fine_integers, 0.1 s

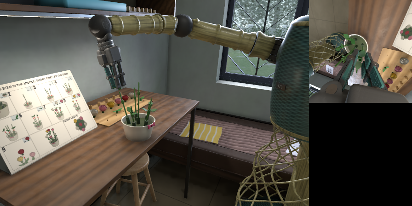R 885 -71 245, -26 3 -96, 70 -69 -21, 20. Camera 839 855 493, -11 -93 -34, -99 11 2
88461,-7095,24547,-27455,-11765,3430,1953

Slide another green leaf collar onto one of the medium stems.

88697,-7728,23726,-27507,-11795,3314,0
